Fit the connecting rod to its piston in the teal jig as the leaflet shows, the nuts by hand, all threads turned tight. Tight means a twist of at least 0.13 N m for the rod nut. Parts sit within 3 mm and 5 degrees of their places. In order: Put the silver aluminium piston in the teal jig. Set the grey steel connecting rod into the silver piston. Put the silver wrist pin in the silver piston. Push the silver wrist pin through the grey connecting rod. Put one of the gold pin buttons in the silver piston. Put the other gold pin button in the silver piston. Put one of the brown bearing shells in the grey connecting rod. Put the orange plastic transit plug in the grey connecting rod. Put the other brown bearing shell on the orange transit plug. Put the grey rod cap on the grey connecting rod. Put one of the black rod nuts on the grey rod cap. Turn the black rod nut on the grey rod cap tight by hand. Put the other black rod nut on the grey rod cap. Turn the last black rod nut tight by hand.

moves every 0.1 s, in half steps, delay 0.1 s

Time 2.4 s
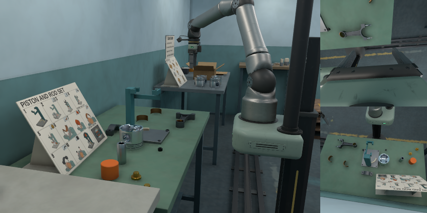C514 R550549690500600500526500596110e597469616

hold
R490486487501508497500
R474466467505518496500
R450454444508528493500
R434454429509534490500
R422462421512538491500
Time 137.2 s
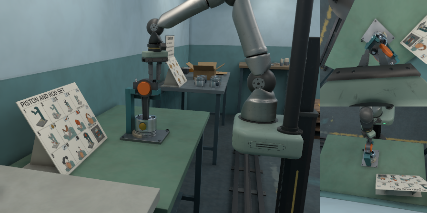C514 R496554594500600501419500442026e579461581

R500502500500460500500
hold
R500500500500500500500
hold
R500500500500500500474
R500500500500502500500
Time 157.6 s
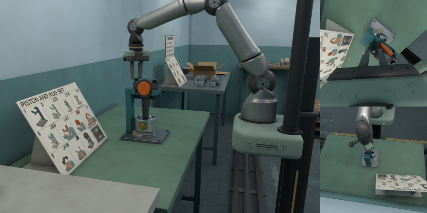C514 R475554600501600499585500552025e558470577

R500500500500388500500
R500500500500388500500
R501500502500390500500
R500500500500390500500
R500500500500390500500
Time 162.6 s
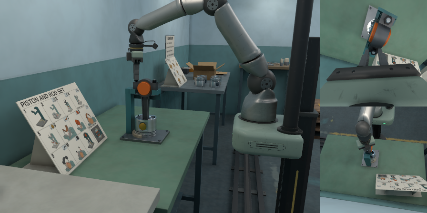C514 R475554600499600500521500402026e556471567

R500498500500408500500
R501496502500390500500
R500498500500388500500
R501500497500388500500
R502500499500386500500
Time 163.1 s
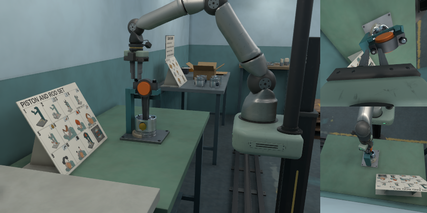C514 R475554600500600499589500455026e557471571

R501500502500386500500
R500500500500388500500
R500500500500388500500
R500500500500388500500
R500500500500386500500
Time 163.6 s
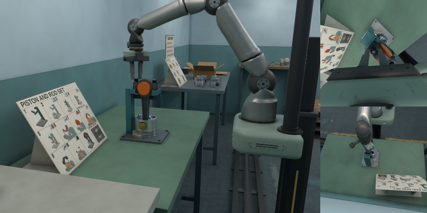C514 R475554600500600499581500559026e558470577

R500500500500386500500
R500500500500388500500
R500500500500388500500
R500500500500388500500
R501500502500388500500
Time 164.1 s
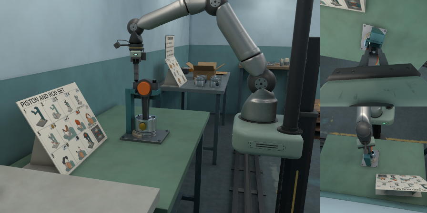C514 R475554600501600500485500599026e560470583

R501500502502386499500
R500500500502386499500
R499500498500388500500
R500500500500388500500e507506529
R500500500500386500500
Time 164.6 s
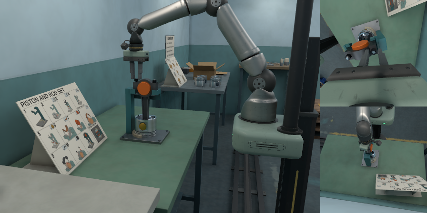C514 R475554600500600501405500532026e561471588

R498502501500386500500
R500502500500388500500
R500502500500396500500
R500502500500436500500
R500500500500478500500
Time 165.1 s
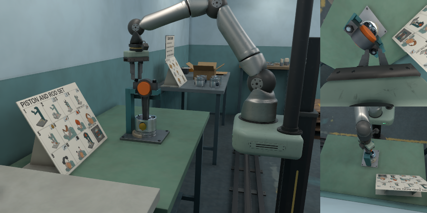C514 R475554600499600501419500441026e563473596

hold
hold
R498500501500504500474
R498500501500512500500
R500502500500550500500
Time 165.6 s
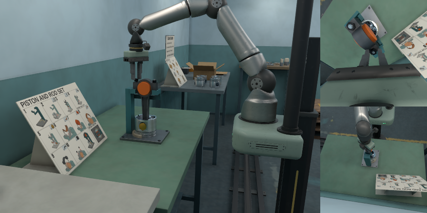C514 R475554600499600501425500434025e563473596

R500502500500592500500
R500502500500610500500
R500502500500612500500
R500502500500612500500
R500502500500612500500
